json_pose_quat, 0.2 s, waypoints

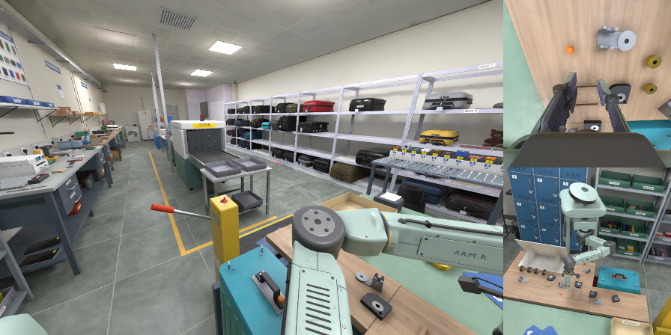R 680 -203 81, -1 0 -100, -92 39 1, 35. Base. Head 37 17. Camera 230 57 535, 76 58 -29, 61 -80 0
{"arm": {"position": [0.680, -0.203, 0.081], "rotation": [0.003, 0.552, -0.834, -0.003], "gripper": 0.035}, "base": [0.000, 0.000, 0.000], "head": [0.650, 0.293]}

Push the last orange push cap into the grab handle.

{"arm": {"position": [0.691, -0.244, 0.081], "rotation": [-0.001, 0.567, -0.824, 0.001]}}
